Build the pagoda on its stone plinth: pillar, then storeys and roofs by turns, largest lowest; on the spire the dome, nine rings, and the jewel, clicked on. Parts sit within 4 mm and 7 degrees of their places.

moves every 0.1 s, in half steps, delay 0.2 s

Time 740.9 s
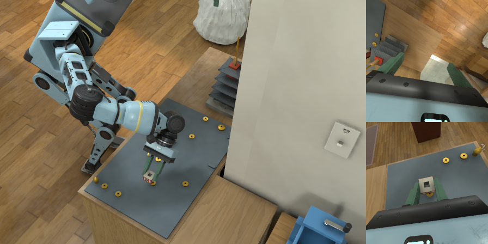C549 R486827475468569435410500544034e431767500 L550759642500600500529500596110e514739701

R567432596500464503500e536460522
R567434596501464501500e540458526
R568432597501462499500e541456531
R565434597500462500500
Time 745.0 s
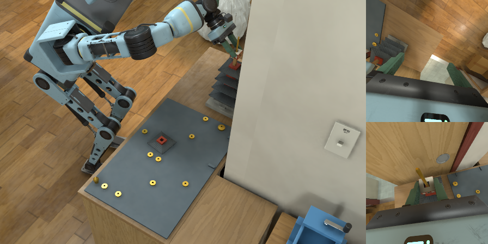C549 R565780576560569459444500417033e474745549 L550759643500600500529500596110e514739701

R499544501
R500538500
R500524500
R500510500
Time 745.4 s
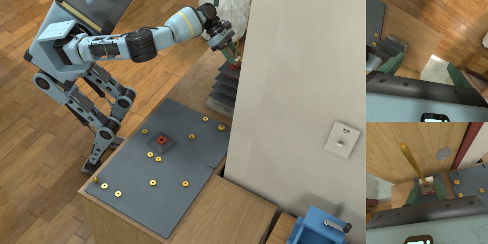C549 R565789576560569459444500417033e475748548 L550759642500600500529500596110e514738701

hold
hold
R500500500500500500510
hold
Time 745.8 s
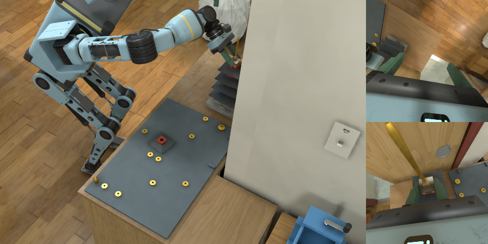C549 R565791576560569459444500417034e475749548 L550759642500600500529500596110e514738701

hold
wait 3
R490492507
R478480514
R465472521
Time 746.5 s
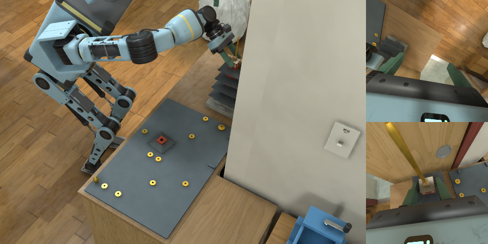C549 R564790577560569459443500418044e475748547 L550759642500600500529500596110e514738701

R454472517
R447494491500502500500
R443520460500504500500
R436540434500504500500
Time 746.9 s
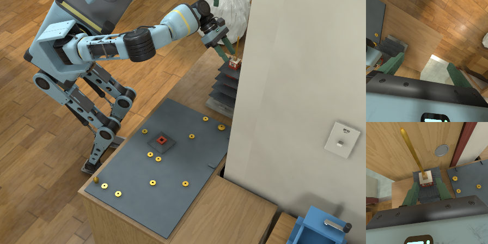C549 R554786579560569459443500418044e472744544 L550759643500600500529500596110e514738701

R426548424500504500500e449508419
R419554419501506501500
R419552419
R419554419499504501500
